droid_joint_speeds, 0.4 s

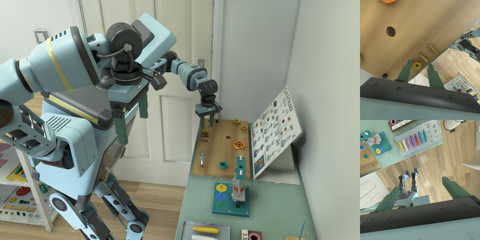R joints 22 141 38 101 149 -103 37, 328 -281 509, 0 0 -100, 0 -100 0, 110. L joints 104 87 -93 124 -97 81 -14, 359 422 85, 0 0 -100, -78 -62 0, 39. Torso joints 439. Base. Camera 633 -846 904, -27 81 -52, 95 30 -2

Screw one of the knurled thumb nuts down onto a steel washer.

[0.00, 0.00, 0.00, 0.00, 0.00, 0.00, 0.00, 0.00, -0.11, 0.11, -0.07, -0.04, -0.08, -0.17, -0.16, 0.64, 0.000, 0.000, 0.000, 0.000]
